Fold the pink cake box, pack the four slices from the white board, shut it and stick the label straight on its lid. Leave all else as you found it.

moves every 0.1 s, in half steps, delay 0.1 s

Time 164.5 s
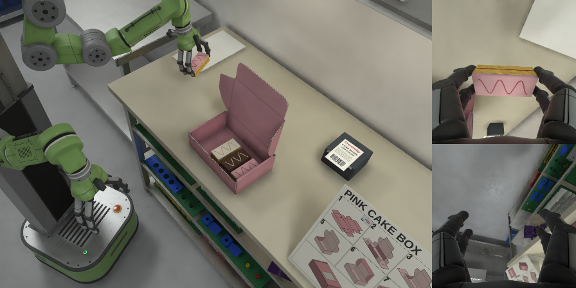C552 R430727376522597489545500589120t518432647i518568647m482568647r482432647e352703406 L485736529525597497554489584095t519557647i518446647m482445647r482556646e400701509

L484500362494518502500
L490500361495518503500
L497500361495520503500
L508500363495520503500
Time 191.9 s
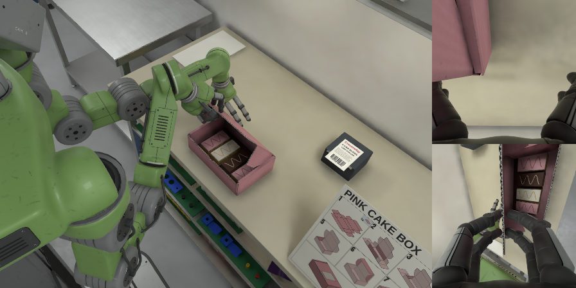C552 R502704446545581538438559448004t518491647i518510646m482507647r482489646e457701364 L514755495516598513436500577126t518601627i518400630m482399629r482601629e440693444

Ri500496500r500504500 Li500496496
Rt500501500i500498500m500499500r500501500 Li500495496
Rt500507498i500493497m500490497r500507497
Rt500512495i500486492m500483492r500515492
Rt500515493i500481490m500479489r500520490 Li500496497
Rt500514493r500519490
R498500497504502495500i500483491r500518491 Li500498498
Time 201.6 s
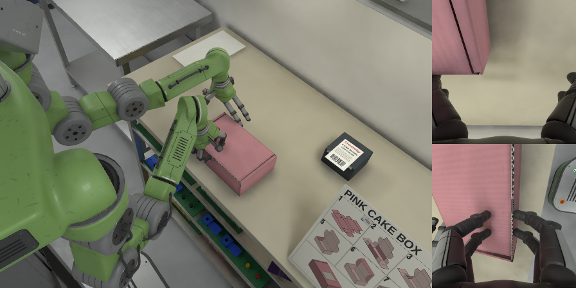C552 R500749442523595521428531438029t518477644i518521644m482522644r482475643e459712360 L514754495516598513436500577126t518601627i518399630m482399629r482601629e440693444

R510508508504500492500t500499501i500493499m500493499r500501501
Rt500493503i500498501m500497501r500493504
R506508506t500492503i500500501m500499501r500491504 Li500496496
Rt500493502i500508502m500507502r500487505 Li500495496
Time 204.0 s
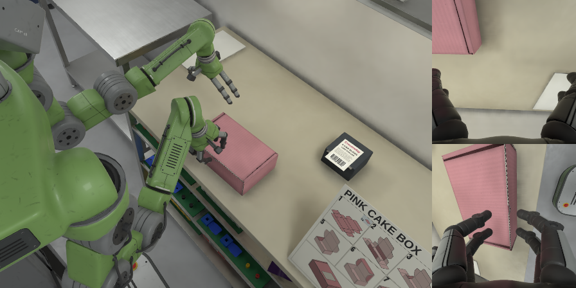C552 R502733430528593524430537439042t518472647i518529647m482529647r482471647e457710351 L497730501516598515432500574126t518601627i518398629m482399629r482601629e427688443

R543476486510502486500t500504500i500495500m500496500r500505500 L378500523498504501500
R550486508516502480500t500499501i500500501r500500501e503508498 L378500523e438528490
R558494522521502474500t500509498i500486496m500485496r500514496 L378500523499504503500
R563496526523502470500t500501500i500499500m500499500r500502500 L380500521499504503500
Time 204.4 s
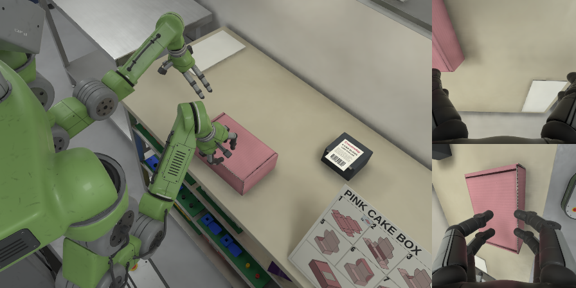C552 R512729429538587532434549444033t518475646i518524646m482525646r482476646e457712349 L473729506517598514434500575126t518601627i518398629m482399629r482601629e413693440

R564494528524502467500t500504499i500494499m500495499r500506499 L380500521499504503500
R564496528524502467500t500497501i500505502m500505502r500495502 L380500521498504501500
R565496529527502468500r500496501 L380500521
R565498529527502468500i500504501 L377500521499504503500
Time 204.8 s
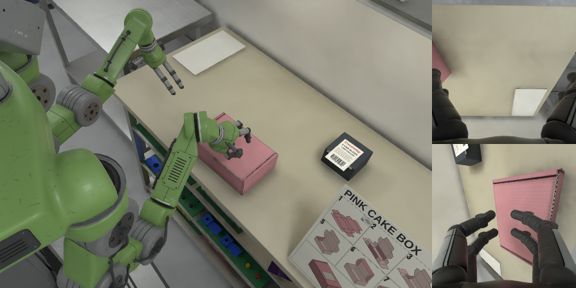C552 R526728435555571544445570454026t518478646i518520646m482520646r482480646e457718348 L449729510517598514437500577126t518601627i518398629m482399629r482601629e403695438

R565496529527500468500 L380500521
R565498529525500469500 L380498521501504502500
R565498529525502469500 L382500520
R563498530527502468500 L382500520500504500500
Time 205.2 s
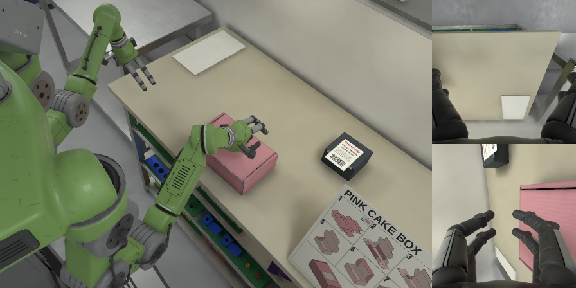C552 R540727442567550554461586468030t518477646i518523646m482522646r482477646e458723348 L424729515517598513439500579126t518601627i518398629m482399629r482601629e395696437

R565498529527500468500 L382500520
R561498527525500472500 L388498519499504503500
R537498516516500480500 L428498511
R513498506 L471498503
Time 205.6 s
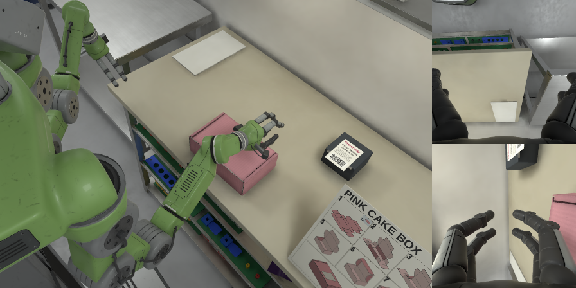C552 R553726449575527560479596483030t518477646i518523646m482522646r482477646e461726350 L401730519518598512441500581126t518601627i518398629m482399629r482601629e389695439

hold
hold
hold
hold
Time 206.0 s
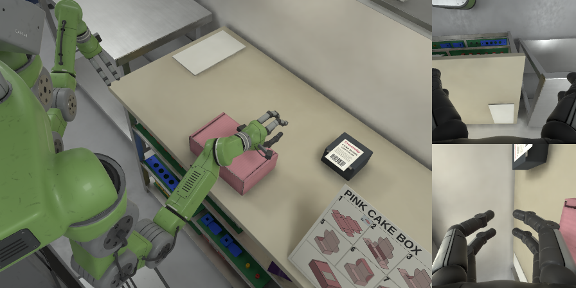C552 R553726449576524560481597485030t518477646i518523646m482522646r482477646e461726350 L400730519517598512441500581126t518601627i518398629m482399629r482601629e389695439

R499500498 B500497501
B502487503
B504472506
B507458509
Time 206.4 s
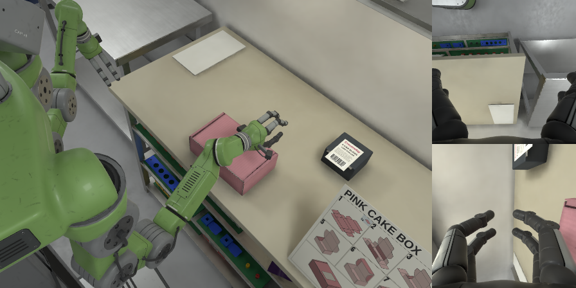C552 R554726449576524561482597484030t518477646i518523646m482522646r482477646e465726346 L400730518517598512441501580126t518601627i518398629m482399629r482601629e392695435

B509447511
B510441513
B510438514
B510440514
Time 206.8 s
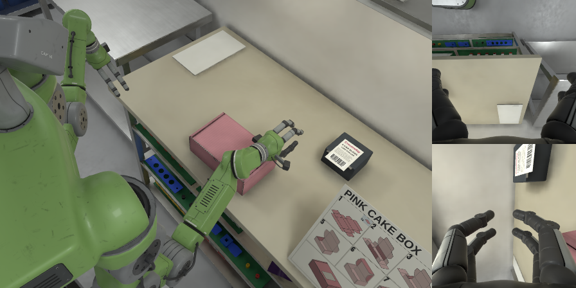C552 R569726436574524563482597484030t518477646i518523646m482522646r482477646e482726332 L413729501516598513438499579126t518601627i518398629m482399629r482601629e407695419

B509446512
B507456510
B505468507
B503482504
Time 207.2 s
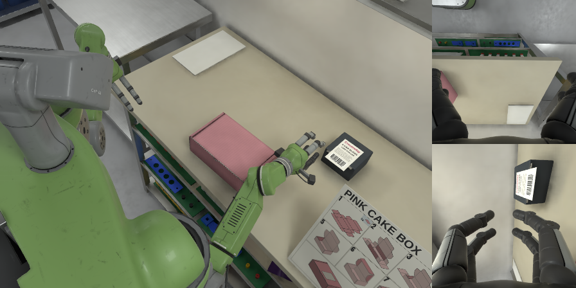C552 R581726427571524566482597484030t518477646i518523646m482522646r482477646e497726322 L423729487516598514435499576126t518601627i518398629m482399629r482601629e419695406

hold
hold
hold
hold
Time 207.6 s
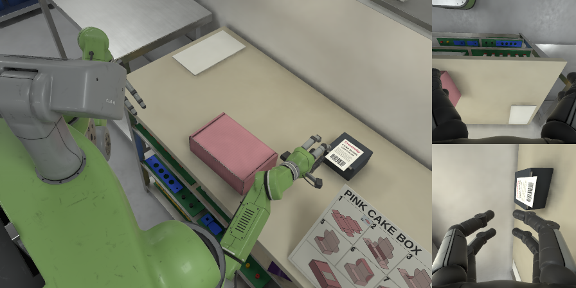C552 R582726427571524566483597483030t518477646i518523646m482522646r482477646e498726321 L424730486516598514435500576126t518601627i518398629m482399629r482601629e420695405

hold
hold
hold
hold
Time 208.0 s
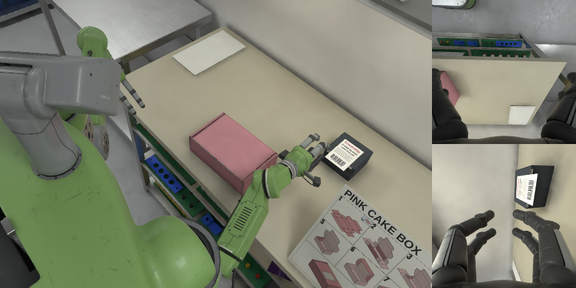C552 R583726427571524566482597483030t518477646i518523646m482522646r482477646e498726321 L424729485516598514435500576126t518601627i518398629m482399629r482601629e420695405

hold
hold
R502544492
R507584486
